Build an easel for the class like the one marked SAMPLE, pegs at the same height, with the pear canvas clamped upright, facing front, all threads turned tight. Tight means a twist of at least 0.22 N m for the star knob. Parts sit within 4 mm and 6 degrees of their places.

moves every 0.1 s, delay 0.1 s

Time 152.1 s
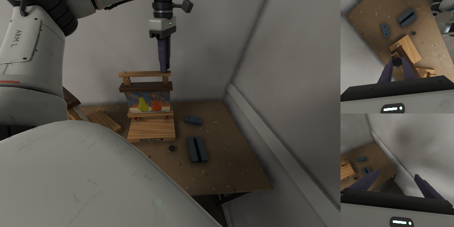C545 R572523249542576549576500435128e569473145 L491549374500600500453500412030e430499334 E541545

L500500500499555500500
L500500500499555500500
L500500500500556499500
L500500500500556499500
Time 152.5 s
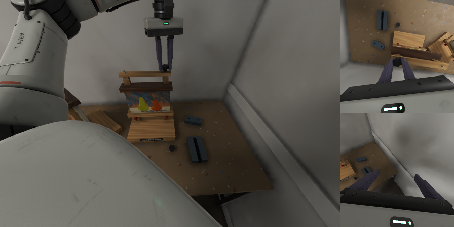C545 R572523249542576549576500435128e569473145 L491549374500600500403500475030e430500335 E541545

L501500500500555499500e500502501
L501500500499555499500
L501500500499556499500
L500500500500556498500
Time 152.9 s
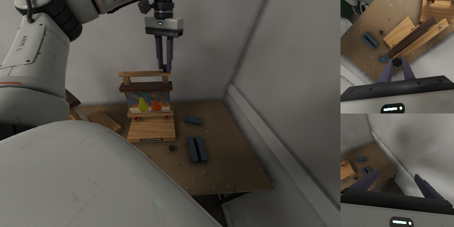C545 R572523249542576549576500435128e569473145 L491549374499600500416499555030e430502335 E541545

L500500500500555498500
L500500500499555499500e501501501
L501500500500556500500
L501500500500556500500
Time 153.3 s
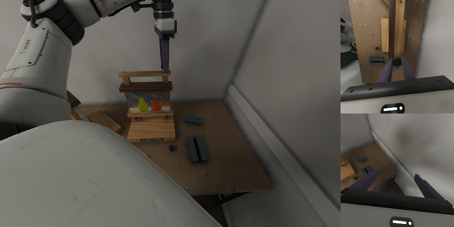C545 R572523249542576549576500435128e569473145 L491549374500600500485500599030e430504336 E541545

L500500501500555499500
L500500501500555499500
L500500500500555500500e501501501
L500500500500556500500
